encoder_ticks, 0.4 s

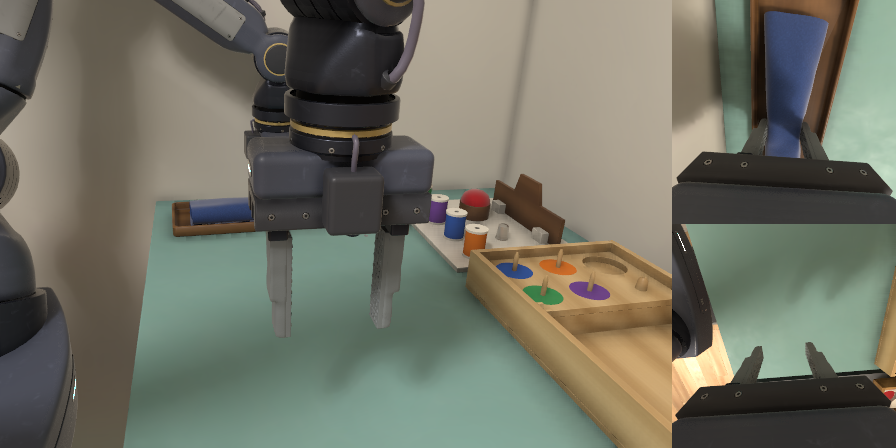R joints -11 14 9 103 -22 72 -60, 401 -159 118, 0 0 -100, 100 -3 0, 60. L joints 6 21 -4 101 -26 57 5, 439 325 22, 0 5 -100, 2 -100 -5, 44. Torso joints 374. Base. Camera 306 -489 323, 26 89 -37, 97 -26 4
1928,2203,2155,3220,1796,2865,1364,60,2121,2282,2003,3201,1757,2694,2104,44,374,0,0,2048

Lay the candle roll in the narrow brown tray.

1928,2204,2155,3220,1796,2865,1363,60,2119,2282,2003,3208,1755,2686,2110,56,374,0,0,2048
